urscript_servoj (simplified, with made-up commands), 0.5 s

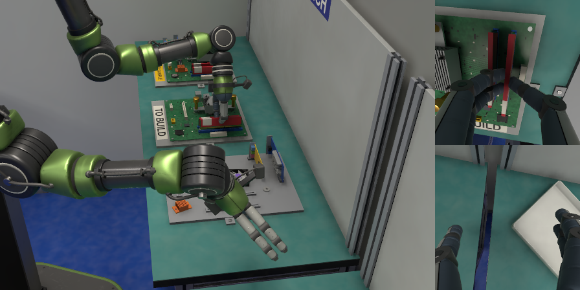R joints -3 22 82 38 -92 50, 697 -105 167, 60 13 -79, 52 -81 26, 126, tips 0 -75 146, 12 74 147, -12 74 147. L joints 36 10 87 34 -102 85, 464 437 57, -4 9 -99, 42 -90 -10, 0, tips 0 8 144, 12 -9 146, -12 -9 146. Torso joints 712. Base. Camera 806 -868 920, -21 79 -58, 96 27 2
right: servoj([-0.0550, 0.3914, 1.4328, 0.6642, -1.6111, 0.8643])
right: rq_move(0)
right: set_thumb([0.000, -0.075, 0.146])
right: set_index([0.012, 0.074, 0.147])
right: set_middle([-0.012, 0.074, 0.147])
left: servoj([0.6196, 0.1694, 1.5245, 0.5971, -1.7758, 1.4830])
left: rq_move(255)
left: set_thumb([0.000, 0.008, 0.144])
left: set_index([0.012, -0.009, 0.146])
left: set_middle([-0.012, -0.009, 0.146])
set_torso([0.712])
set_base([0.000, 0.000, 0.0000])

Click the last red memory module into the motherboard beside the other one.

left: servoj([0.5952, 0.1469, 1.5315, 0.5486, -1.7206, 1.4711])
left: set_thumb([0.000, -0.017, 0.129])
left: set_index([0.012, 0.014, 0.133])
left: set_middle([-0.012, 0.015, 0.132])
set_base([0.000, 0.000, 0.0001])
